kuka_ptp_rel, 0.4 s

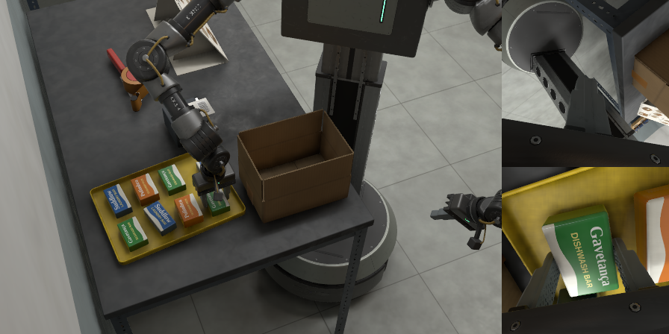R joints 64 36 -106 91 -62 -20 103, 433 -284 25, -4 -3 -100, 64 -76 0, 56. L joints 49 56 -82 85 -61 24 110, 367 319 83, -27 -64 -72, 7 -76 65, 0. Torso joints 873. Base. Camera 1387 128 1397, -61 -19 -77, -28 96 -2

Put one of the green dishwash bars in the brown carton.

R: PTP_REL {A1 3.58, A2 1.37, A3 -0.32, A4 5.26, A5 -3.06, A6 0.74, A7 4.16}
R: GRIP(48.1)
L: PTP_REL {A1 -0.09, A2 0.10, A3 0.02, A4 0.15, A5 0.10, A6 -0.06, A7 0.01}
